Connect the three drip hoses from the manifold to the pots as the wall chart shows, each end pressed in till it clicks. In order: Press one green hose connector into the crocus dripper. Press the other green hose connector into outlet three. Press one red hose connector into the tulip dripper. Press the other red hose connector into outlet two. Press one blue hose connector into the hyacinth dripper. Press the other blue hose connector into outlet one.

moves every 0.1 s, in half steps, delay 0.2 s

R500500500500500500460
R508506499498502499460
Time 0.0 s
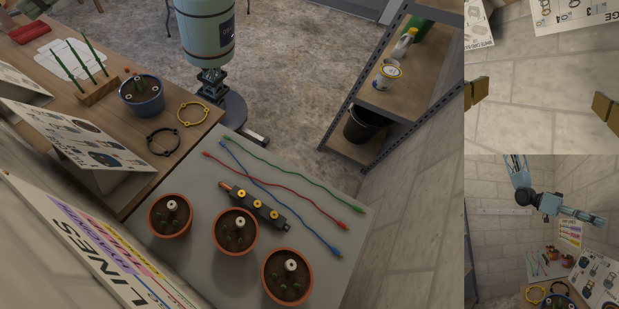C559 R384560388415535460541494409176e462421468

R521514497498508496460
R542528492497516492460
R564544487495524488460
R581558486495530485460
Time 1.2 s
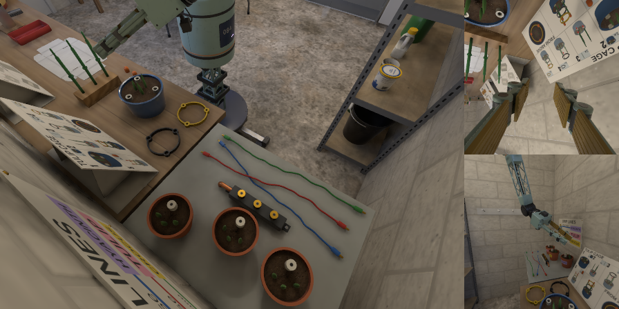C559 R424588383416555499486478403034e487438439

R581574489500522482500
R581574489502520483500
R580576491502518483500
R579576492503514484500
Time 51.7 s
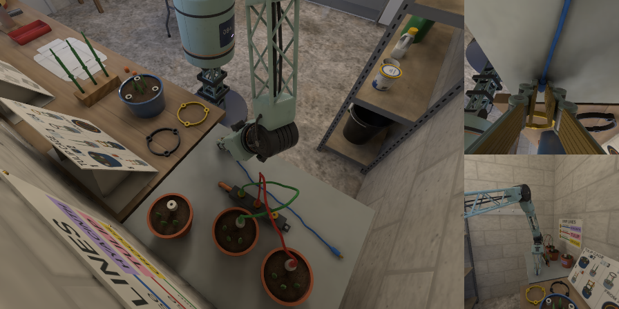C559 R491675367459577548424500435013e510510388

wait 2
R500492497494502498500
R498480493488504495500
R492464482481508488500
R484454470474512485500
R477446456470516482500
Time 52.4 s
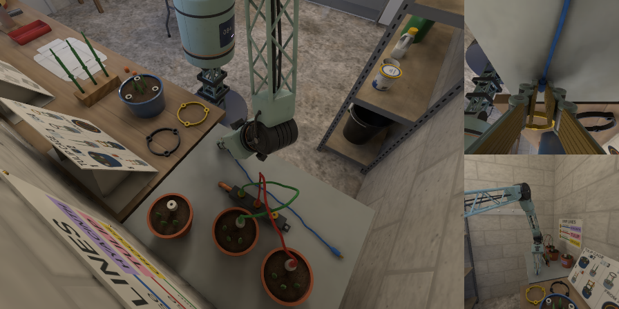C559 R491673366461580545423498436013e507503391

R474444448468516482500
R471446442466516484500
R469446444466516484500
R468446443465516485500
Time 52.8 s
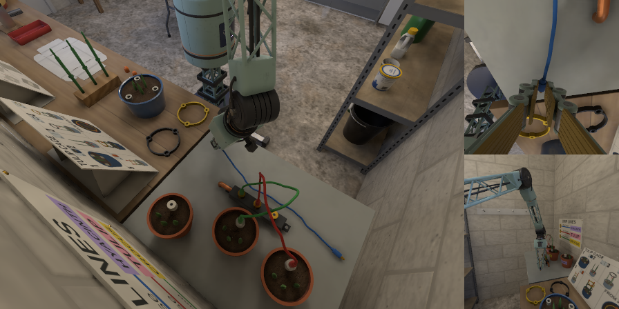C559 R486662357475592529416495446013e494484398

R468448440467518487500
R469448438465518488500
R468452440465516488500
R468454440465516488500
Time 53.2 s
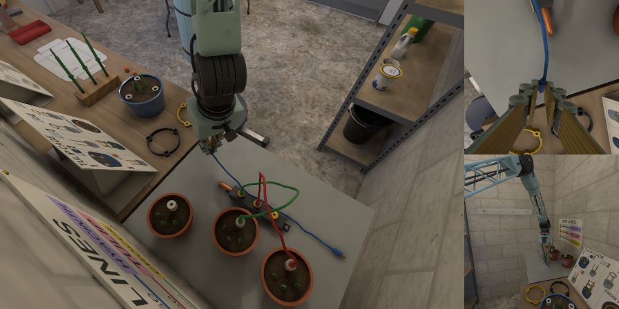C559 R480652346486598512410492457013e485473405

R466456438465518488500
R466460438464518490500
R466464438464518490500
R468468440463518491500
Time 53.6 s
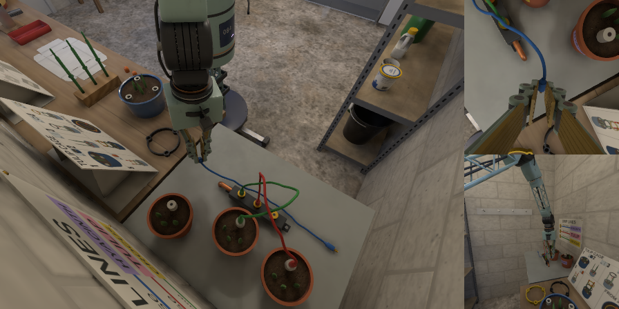C559 R473641331495599486404492472013e474462413

R468474440464518492500
R471482442464518492500
R472488441464518492500
R471494445463520494500
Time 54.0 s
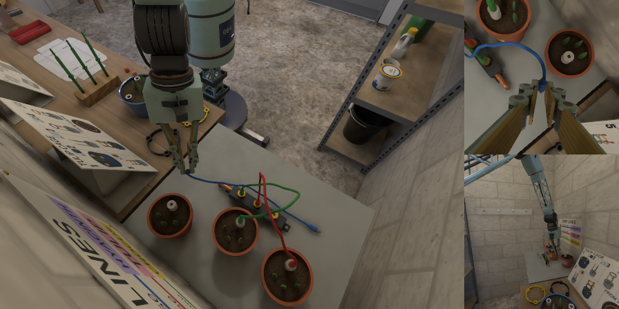C559 R467636320498594466401493485013e470459416

R470500450463520497500
R473510458463520497500
R481518464463518500500
R489520477466518499500
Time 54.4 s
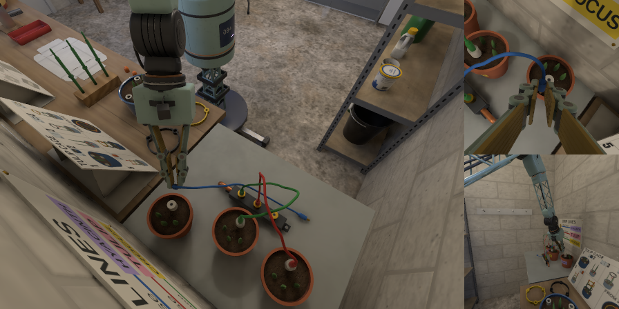C559 R460634307496581442400497503013e466463413

R495524485472516502500
R498520493479512503500
R500516500486508504500
R503508503493504502500
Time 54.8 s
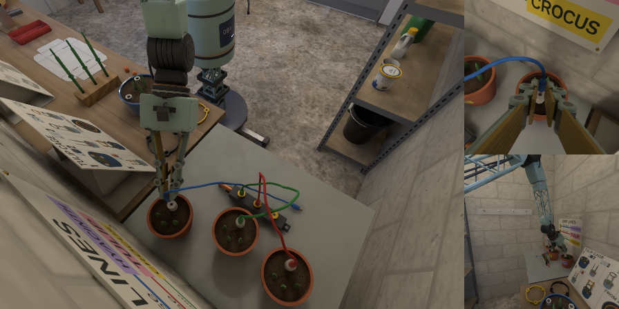C559 R458637303490569428401499514013e468469407

hold
hold
hold
hold
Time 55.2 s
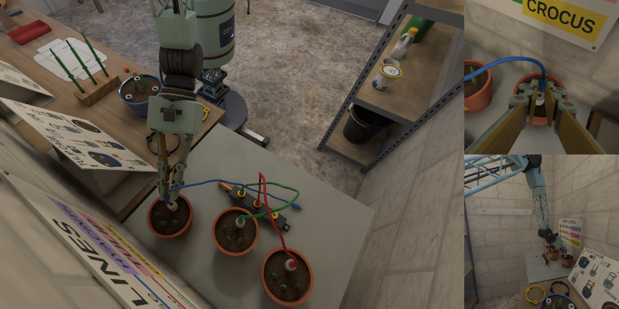C559 R458639302486563424402499517013e470473404

hold
hold
R500506500
R500512500
R500516500
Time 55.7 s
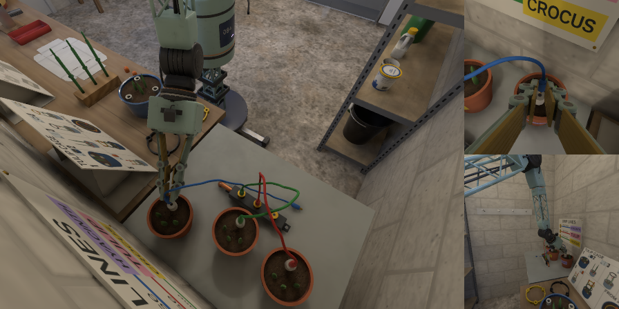C559 R458639303486564424402499517013e470473404

R502516501
R502514501
R500516500
R500518500
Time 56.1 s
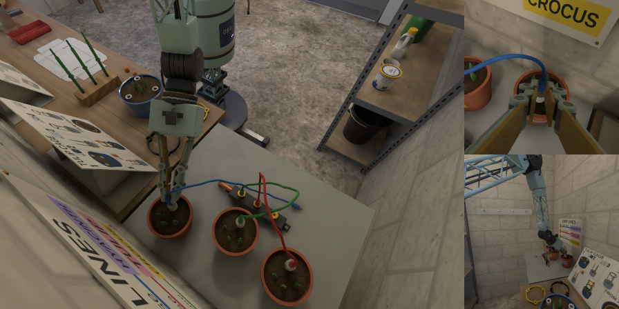C559 R458642303486563424402499517013e470476402

R500522500
R500522500
R500526500
hold
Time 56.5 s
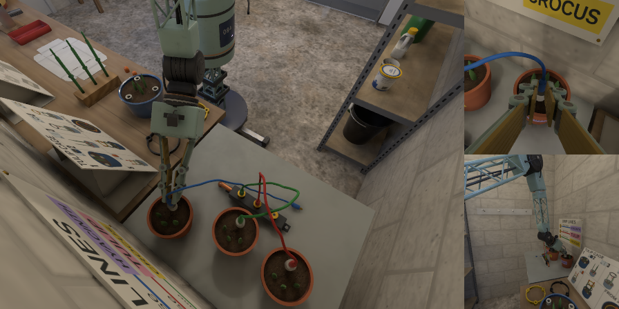C559 R458644303486562423402499517013e470478401

hold
hold
R500508500
R500502500503500500519
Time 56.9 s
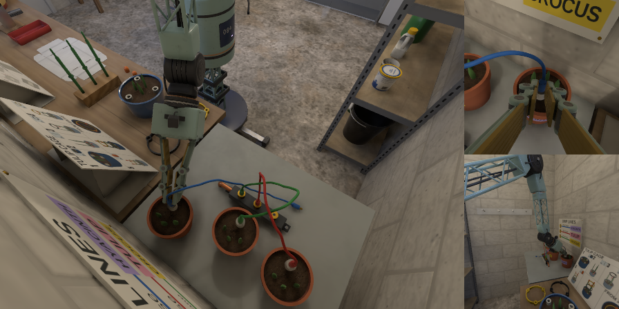C559 R458645303486562423402499517013e470479400

R500500500
hold
hold
hold
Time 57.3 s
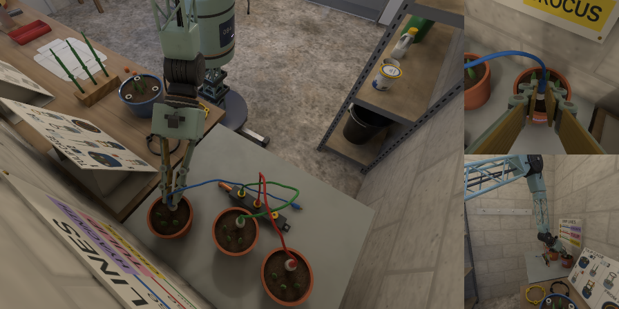C559 R458645303486563424402499517026e470478400

hold
R500498500501500498500
R503496505503504497500
R508494515504508493500
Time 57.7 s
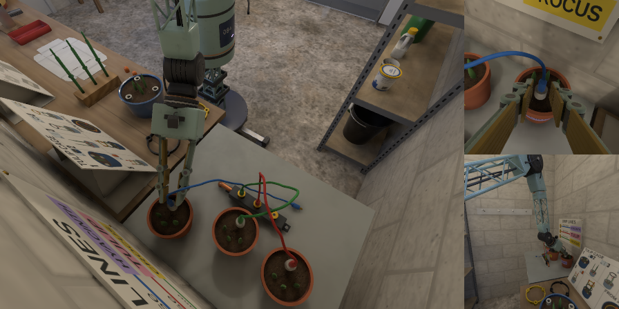C559 R458645303486563424402499517032e470478401

R520490526505516486500
R528490532506522478500
R538492536508526475500
R544492538511528475500
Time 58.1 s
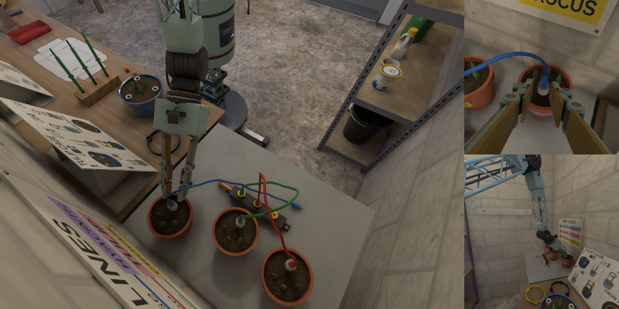C559 R461643307485567427404508528032e474474404

R551494539512528474500
R557496542511528472500
R562500541512528474500
R569502542512526474500
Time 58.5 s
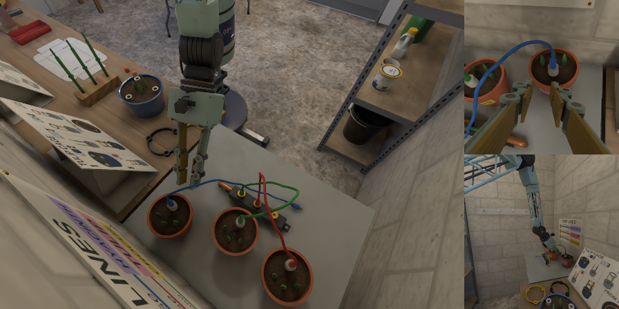C559 R471642316485574435415523547032e482467409

R575502536514526472500
R577506533514526472500
R581510529515526471500
R584512523514524469500
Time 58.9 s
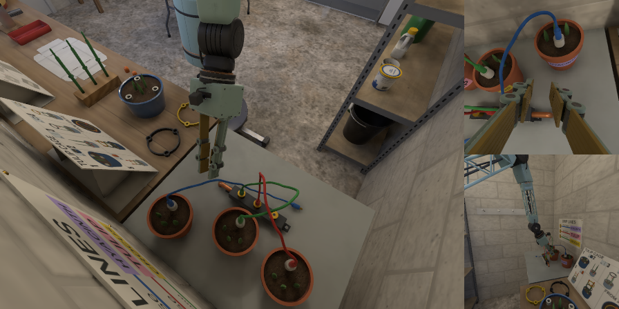C559 R486642324488582444432534565032e491463413

R583512514514524469500
R583514509512524471500
R584516499514522469500
R583518490514522469500
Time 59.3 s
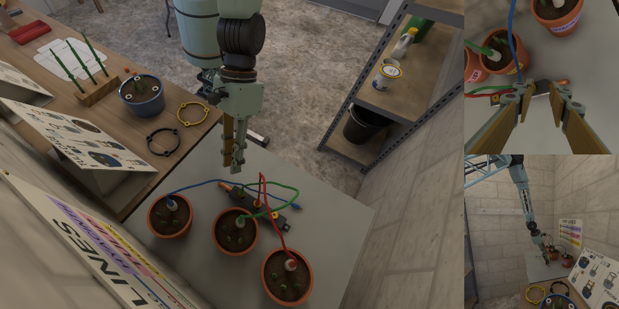C559 R504645328495588453453539579032e498463415

R580518482512522468500
R579520476512522468500
R573518468512522468500
R573516460513522467500
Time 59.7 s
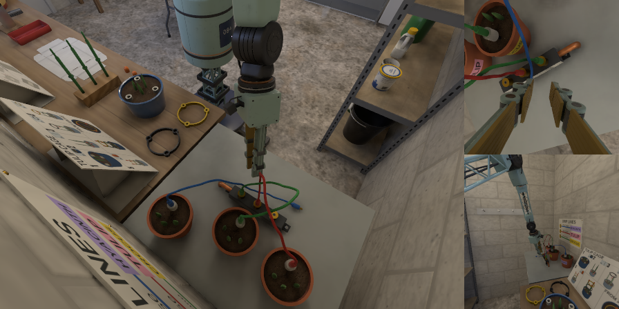C559 R520650327506592461477539589032e502467412

R569514454513520467500
R563514452513520467500
R558518452512520465500
R554520451512520465500
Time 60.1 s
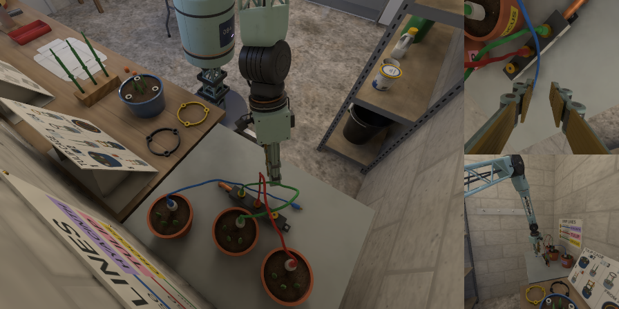C559 R533654321518593467497533594032e503473408

R548522454512518465500
R541524456512518465500
R533526462512518462500
R525526469513518464500
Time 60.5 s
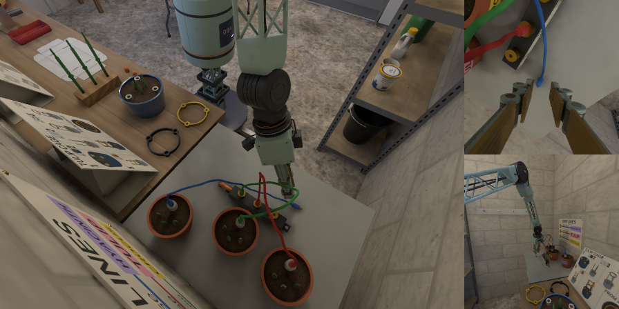C559 R545660312535590474521520596032e501486399

R517526475511516467500
R509522481509512471500
R501518490507508477500
R497512495505506486500
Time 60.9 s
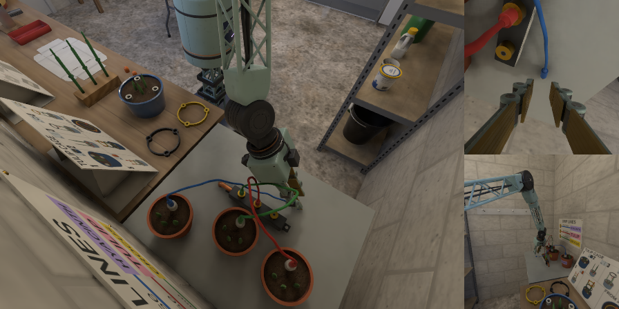C559 R549664307549584477534506594032e497494393

hold
R498504499
hold
R500500500498500499500
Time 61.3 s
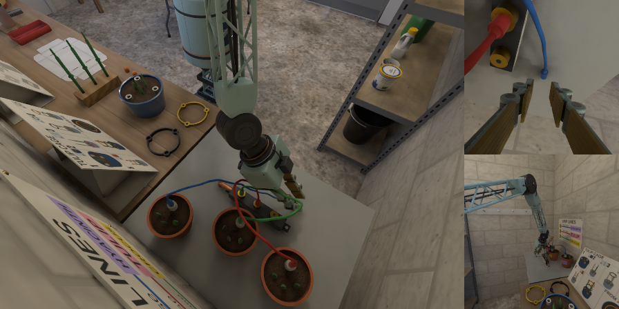C559 R549666306555581478538500593032e494500390

hold
hold
hold
hold
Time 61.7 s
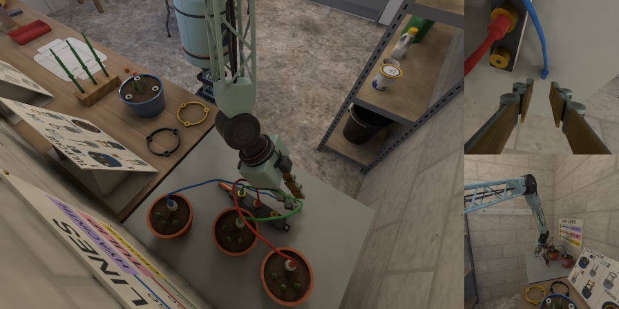C559 R549666306555580477538500593032e493500390

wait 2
R502510501500500500493
R504522501
R504534501
R502536501
R499528502
R500516500
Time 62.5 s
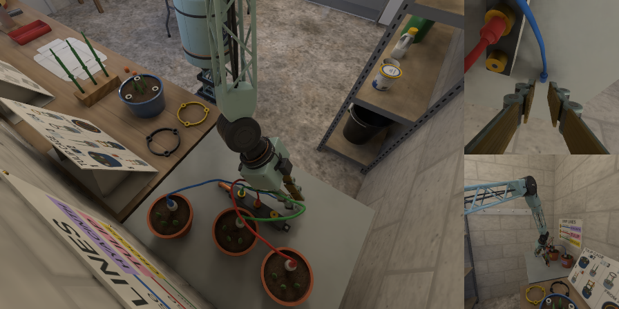C559 R550671306555580478537500593025e494504388

R500506500500500500500
hold
hold
R500500500500500500475
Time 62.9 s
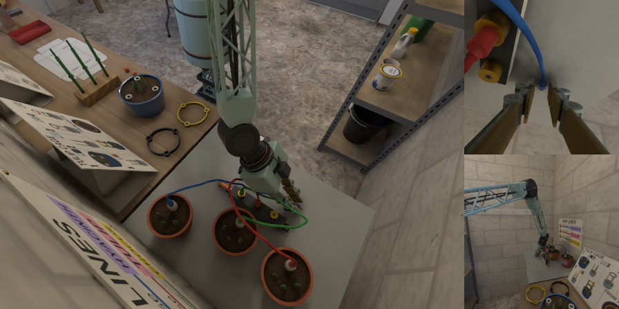C559 R550674306555580478537500593025e494506387

hold
hold
hold
hold
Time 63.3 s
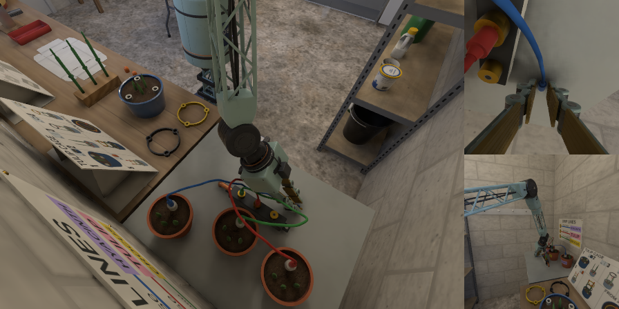C559 R550674306555581478537500593014e494506387

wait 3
R500492500500498503500
R499484502498496509500
R497472503496492520500
R497462503493488529500
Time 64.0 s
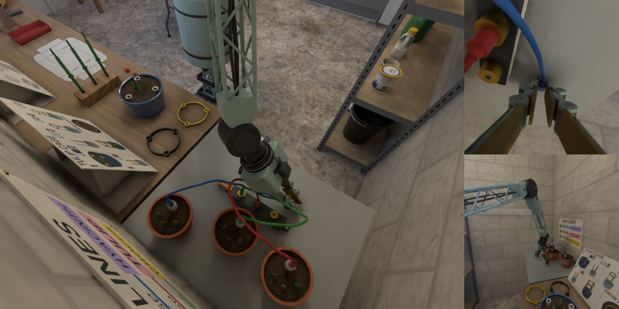C559 R550674306555581478537500593013e494506387

R497460503491484535500
R499462502490482536500
R500466500488480535500
R500468497487478533500
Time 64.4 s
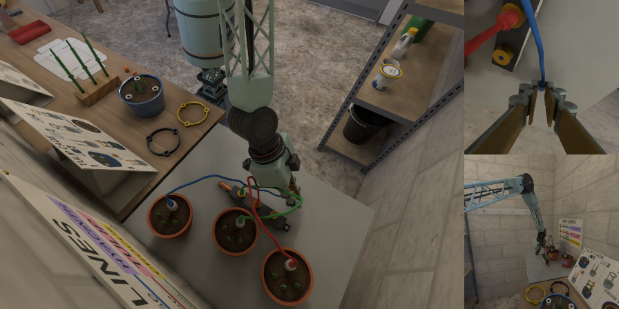C559 R549666307541588477526513596013e502494394

R498472493488476532500
R498474490488476529500
R495476488488476529500
R491476486488474529500
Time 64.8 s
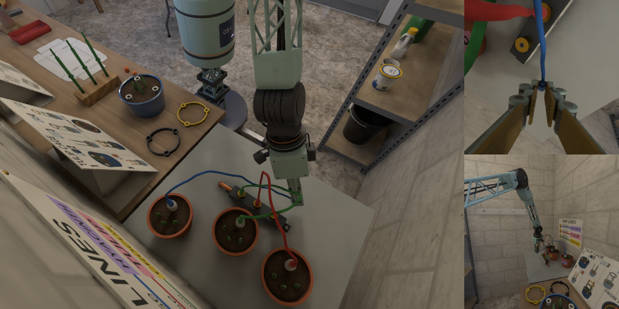C559 R548660306525593474505525597013e509488399

R488476484491474529500
R480474483492474530500
R478476483492474530500
R475478486494474532500
